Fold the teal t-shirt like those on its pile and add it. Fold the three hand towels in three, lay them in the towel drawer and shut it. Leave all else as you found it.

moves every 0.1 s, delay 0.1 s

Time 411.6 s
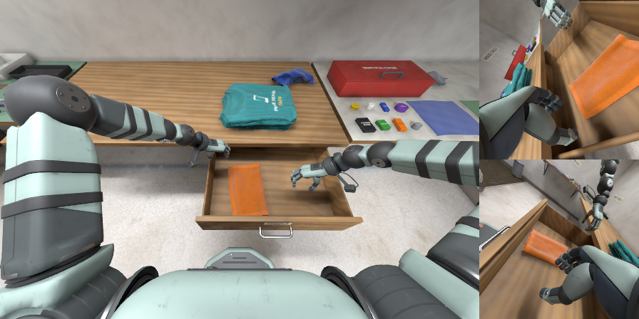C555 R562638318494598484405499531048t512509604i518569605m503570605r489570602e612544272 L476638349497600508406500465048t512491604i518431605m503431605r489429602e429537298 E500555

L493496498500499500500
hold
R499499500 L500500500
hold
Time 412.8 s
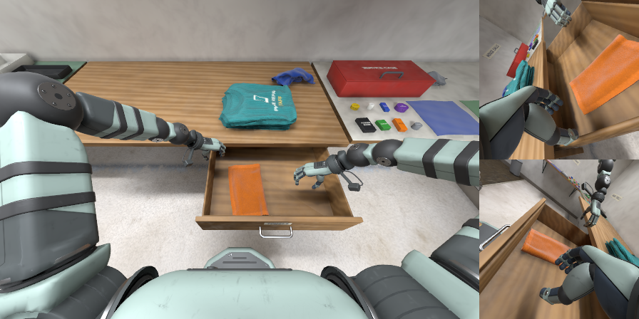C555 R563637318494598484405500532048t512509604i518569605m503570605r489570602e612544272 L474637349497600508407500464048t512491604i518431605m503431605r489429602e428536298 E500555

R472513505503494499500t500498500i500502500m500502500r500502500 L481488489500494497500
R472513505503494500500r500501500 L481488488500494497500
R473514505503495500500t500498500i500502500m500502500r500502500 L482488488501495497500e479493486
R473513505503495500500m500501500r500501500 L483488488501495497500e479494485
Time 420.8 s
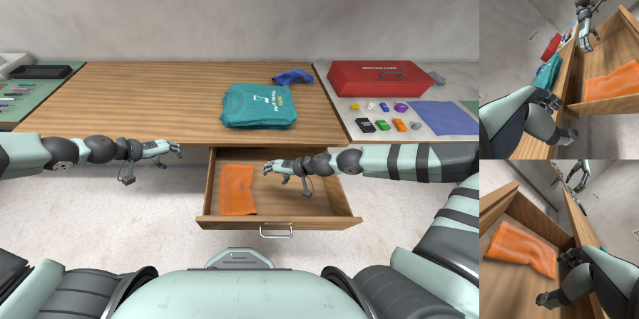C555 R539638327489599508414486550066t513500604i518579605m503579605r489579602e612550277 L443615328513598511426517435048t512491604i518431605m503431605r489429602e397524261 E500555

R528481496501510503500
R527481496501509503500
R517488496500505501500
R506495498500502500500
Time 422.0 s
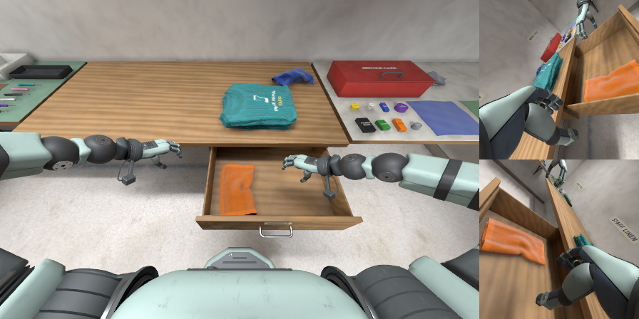C555 R551630325486598511423483561066t513500604i518579605m503579605r489579602e620551263 L443615328513598511426517435048t512491604i518431605m503431605r489429602e397524261 E500555

R490508501500496499500t500504500i500497500m500496500r500497500
R480516502499491498500t500507500m500498500r500494500
R475520503499489497500t501516500i500492500m500496500r500494500
R474520503499489497500t500503500i500498500r500499500
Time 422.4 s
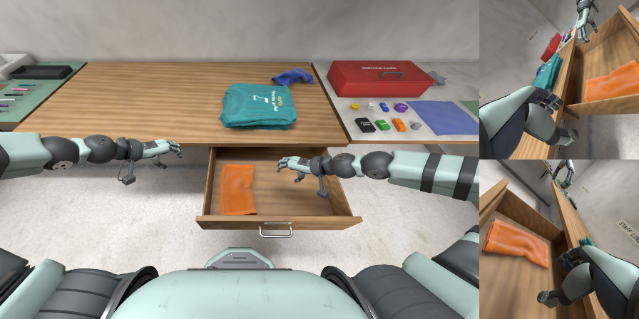C555 R545634326488599509418485555059t513505604i518576605m503576605r489575602e617550269 L443615329513598511426517435048t512491604i518431605m503431605r489429602e397524261 E500555

R475520502499489497500t500502500i500496500m500495500r500497500
R475519502499489497500t499502500i500495500m500494500r500495500
R476519503499489498500t500505500
R476519503500489498500i500494500m500494500r500494500
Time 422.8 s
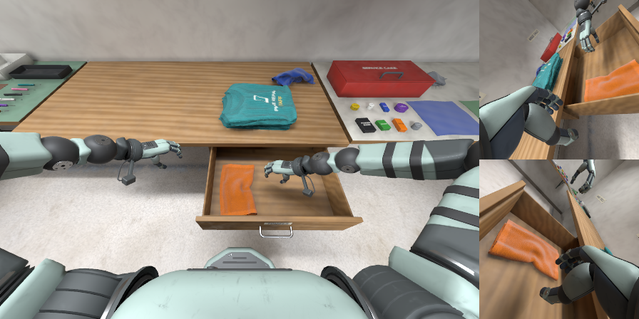C555 R535643328491599505409490541047t513511604i517570605m503570605r489570602e606550284 L443615328513598511426517435048t512491604i518431605m503431605r489429602e397524261 E500555

R476520503500489497500t500504500i500495500m500495500r500495500
R475520503499489497500t500504500i500494500m500494500r500494500
R476519503499489498500i500495500m500493500r500495500
R476519503499489498500t500504500i500494500r500494500e473516520
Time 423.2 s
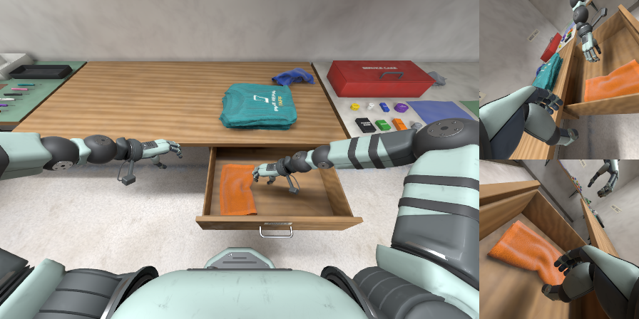C555 R524652329494600503403494525035t513516604i517563605m503564605r489563602e594554296 L443615328513598511426517435048t512491604i518431605m503431605r489429602e397524261 E500555

R476519503500489497500t500507500i500495500m500493500r500495500
R476520503500489497500t500510500i500494500r500494500
R476520503499489497500t500510500i500495500m500493500r500495500
R478519502499490498500t500504500i500495500r500495500
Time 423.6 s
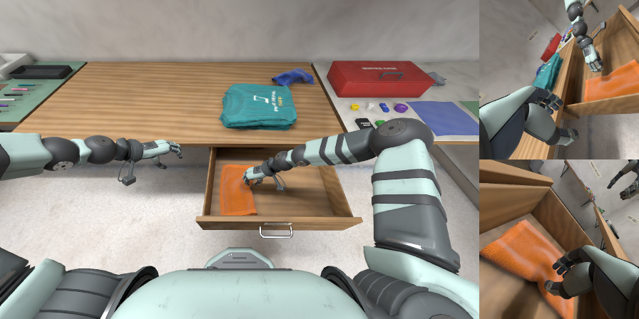C555 R514661331498600501400498508020t513524604i517556605m503556605r489557602e582561304 L443616328513598511426517435048t512491604i518431605m503431605r489429602e397524261 E500555

R486516501500494499500t500503500i500495500m500495500r500495500
R496513499i500498500m500499500r500495500
R501512499t501510497i500495498m500498499
R502513499500500500500t500501500i500498500m500499500r500499500
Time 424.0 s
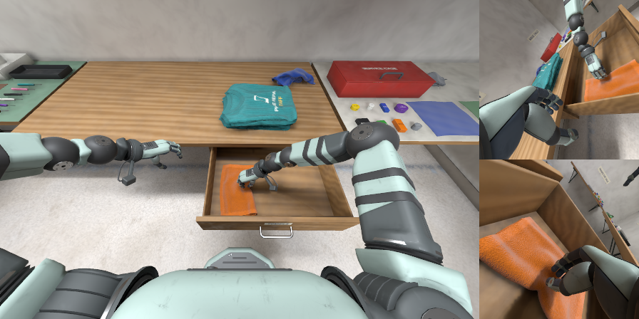C555 R509669331500600500400500501009t513530604i517551605m503551605r489550602e573568307 L443616328513598511426517435048t512491604i518431605m503431605r489429602e397524261 E500555

R501513500t500502499i500498500
R501512500t500508497i500495498m500497499
R501512499t499498501i500500501m500499500
R501511499t500500501i500499500r500499500
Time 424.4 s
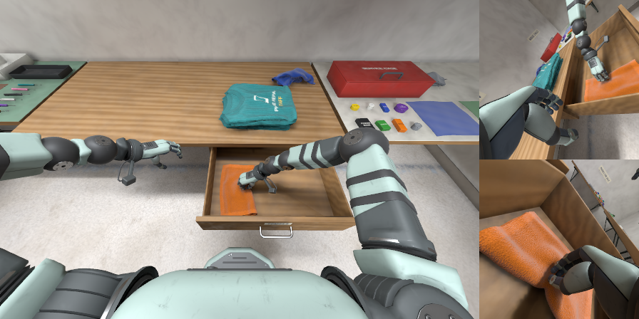C555 R509675331500600500400500501000t513535602i517547604m503549604r489550602e571572308 L443616328513598511426517435048t512491604i518431605m503431605r489429602e397524261 E500555

R503507499t501505499i500496499m500498500r500494500
R506502499t501508497i500494498m500497499
R508501499t500504498i500497499r500495500
R508500499t500499500i500499500m500499500r500497500
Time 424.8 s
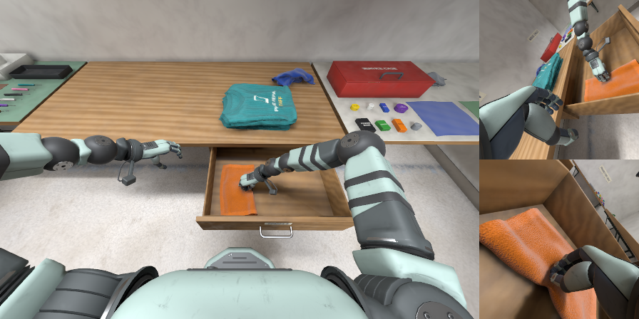C555 R510676331500600500400500501000t513538602i518545604m503547604r489545603e572574308 L443616328514598511426518435048t512491604i518431605m503431605r489429602e397524261 E500555

R508500500t500497501i500501500m500501501
R508500500t500497501
R508500499t500496502i500501501
R507500499
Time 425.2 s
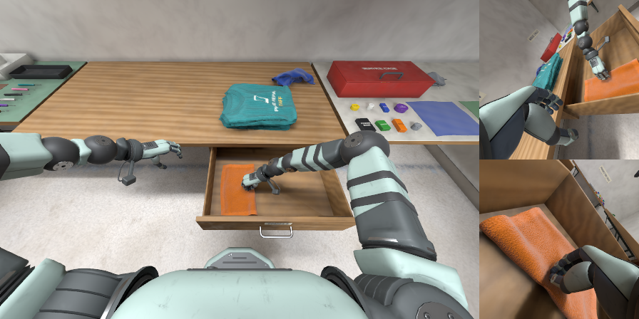C555 R513676332500600500400500501000t513535603i518546604m503547605r489544603e573573307 L443616328514598511426518435048t512491604i518431605m503431605r489429602e397524261 E500555

Rt500497501
Rr500499499
Rr500498499
hold
R502500499
R502495499
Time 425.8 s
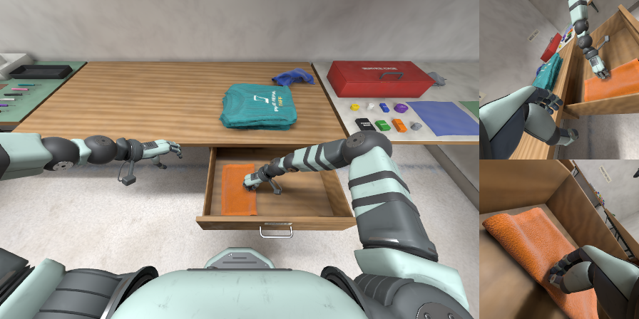C555 R514676331500600500400500501000t513534603i518546605m503547605r489542602e574573307 L443616328514598511426518435048t512491604i518431605m503431605r489429602e397524261 E500555

R502489499
R501486499t500498501e504492499
R501485499e506492498
R501486499t500497500i500503500m500501500r500507500
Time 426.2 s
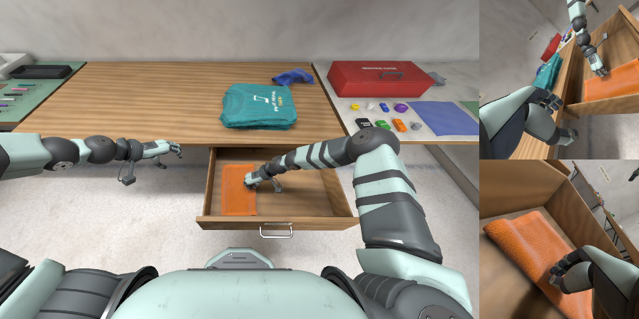C555 R515672331500600500400500501003t513532604i518546605m503548605r489542602e575570307 L443615328514598511426518435048t512491604i518431605m503431605r489429602e397524261 E500555

R502485499500501500500t500498500m500502500
R509481498501505502500t500496500i500505500m500504500r500509500
R518477497501509503500t500498500i500502500m500502500r500505501
R522475496501510504500t500495500i500505500m500504500r500506501
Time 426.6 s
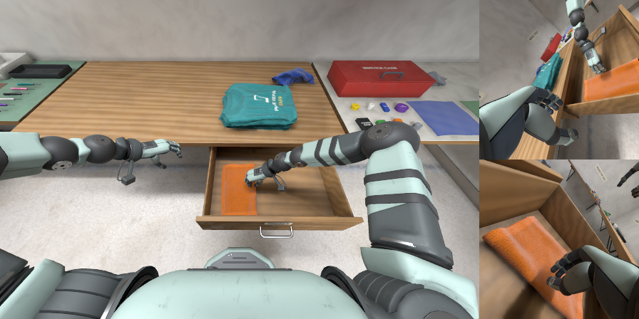C555 R519663331498600501400498508010t513528604i518551605m503551605r489551602e583562303 L443615328514598511426517435048t512491604i518431605m503431605r489429602e398524261 E500555

R523475496502511504500t500498500i500502500m500502500r500502500
R522475496502511504500t500495500i500505500m500505500r500505500
R521475496501511503500t500498500i500502500m500502500r500502500
R522475496501511503500t500495500i500505500m500505500r500505500
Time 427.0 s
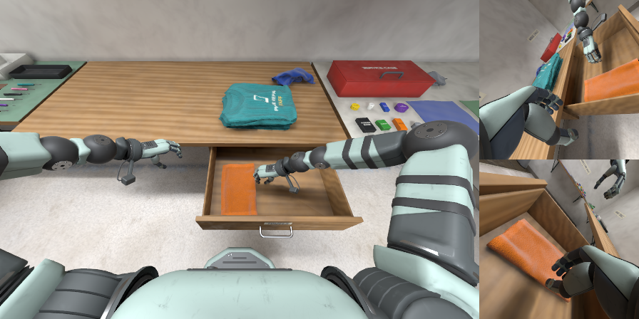C555 R526654330493600504403492522017t512525604i518554605m503554605r489555602e592557297 L443615328513598511426517435048t512491604i518431605m503431605r489429602e397524261 E500555

R522475495502511504500t500498500i500502500m500502500r500502500
R522476495502511504500t500495500i500504500m500505500r500504500
R522476496501511504500t500498500i500501500m500501500r500501500e527494471
R522475496501511504500t500495500i500504500m500504500r500504500e526496469
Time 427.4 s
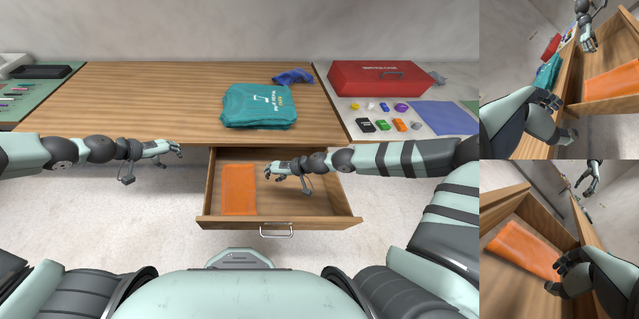C555 R537642328488599508409486540026t512520604i518558605m503559605r489559602e608551283 L443615328513598511426517435048t512491604i518431605m503431605r489429602e397524261 E500555

R521475496501511503500t500498500i500502500m500501500r500502500e524496468
R521475496502511503500t500495500i500505500m500505500r500505500
R522476496502511503500t500498500i500502500m500502500r500502500
R522475496501511504500t500495500i500504500m500505500r500504500
